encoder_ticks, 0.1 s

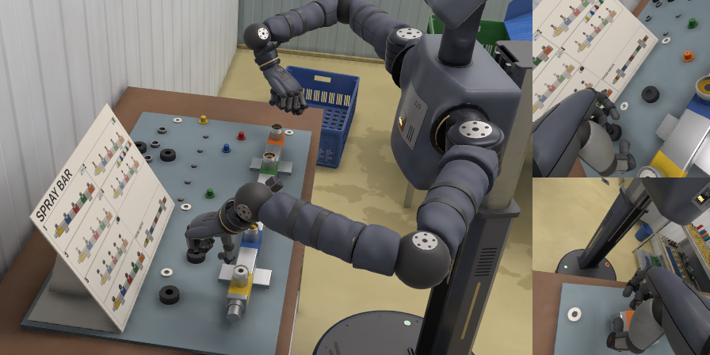R joints 84 80 -90 111 123 -94 -104, 339 -339 101, 0 1 -100, -71 71 0, 21, tips 16 22 107, 17 71 108, 6 44 74, -10 40 66, -22 39 60. L joints 80 58 -82 97 86 -53 -3, 584 238 103, 0 0 -100, -76 65 0, 19, tips 17 -23 107, 17 -71 108, 7 -43 70, -10 -40 61, -22 -40 56. Torso joints 691. Camera 665 1330 1063, -14 -81 -57, -99 13 5
3006,2954,1026,3308,3450,978,862,21,16,22,107,17,71,108,6,44,74,-10,40,66,-22,39,60,2956,2710,1114,3151,3031,1450,2017,19,17,-23,107,17,-71,108,7,-43,70,-10,-40,61,-22,-40,56,691

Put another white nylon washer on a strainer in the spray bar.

3004,2932,979,3296,3379,900,671,21,17,22,106,17,71,108,6,44,75,-10,40,66,-21,39,60,2942,2610,1115,3026,3050,1455,1941,20,17,-23,107,17,-71,108,7,-43,74,-10,-41,64,-22,-40,58,689
